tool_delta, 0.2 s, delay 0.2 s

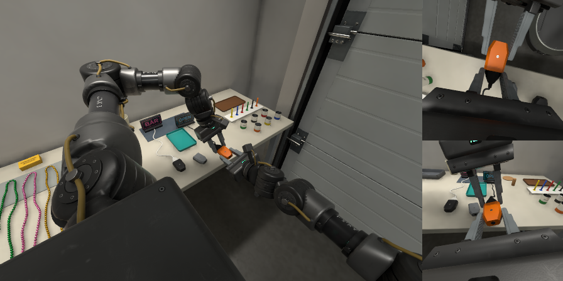R 63 482 466, -50 31 81, 77 -28 58, 39. L 31 480 508, 34 94 -5, -77 25 -58, 34. Camera 1372, 0 66 75, 100 0 0

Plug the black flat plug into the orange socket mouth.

R504499507500499500490 L492502497500501500515
